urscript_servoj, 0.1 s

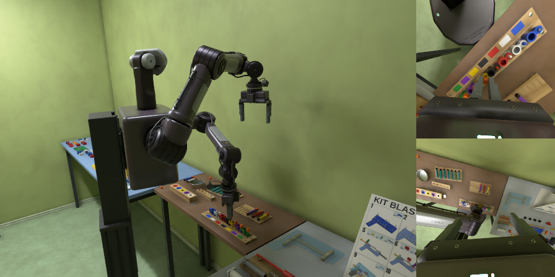R joints 148 -6 -131 70 -73 69 119, 503 0 487, 0 0 -100, 57 -82 0, 110. L joints 83 12 -110 99 -70 -11 143, 372 -1 62, 1 0 -100, 56 83 0, 12. Torso joints 729. Base. Camera -94 -1100 741, 32 91 -26, 94 -34 -5
servoj([2.5847, -0.1053, -2.2903, 1.2213, -1.2676, 1.2072, 2.0832]) # right
rq_move(0) # right
servoj([1.4402, 0.2062, -1.9122, 1.7357, -1.2239, -0.1986, 2.4937]) # left
rq_move(227) # left
set_torso([0.729])
set_base([0.000, 0.000, 0.0000])

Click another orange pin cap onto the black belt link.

servoj([1.4361, 0.2025, -1.9144, 1.7272, -1.2198, -0.2004, 2.4887]) # left
rq_move(255) # left
